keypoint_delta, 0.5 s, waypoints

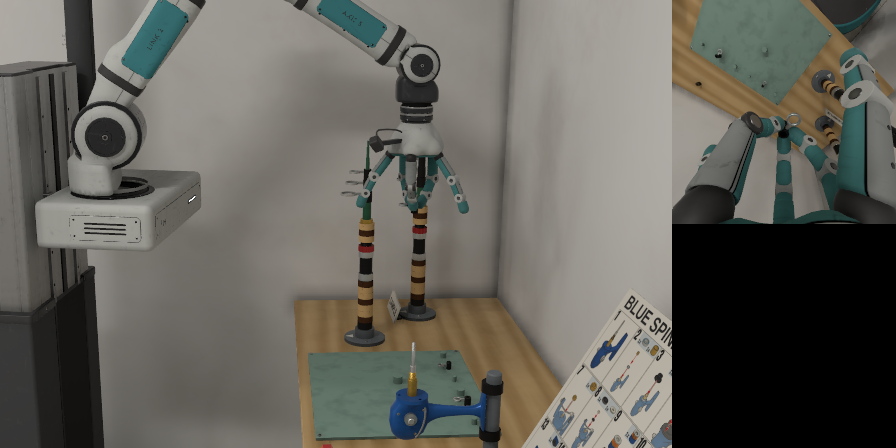R 148 369 1618, 1 100 0, 24 0 97, 9, tips 0 -12 146, 94 -30 143, 7 10 147, -8 10 147, -93 -31 143. Camera 681, 0 25 97, 100 -1 0

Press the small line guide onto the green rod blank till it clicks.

R437378588500499510496499493t500505497i500500500m497496498r502497497l500500500
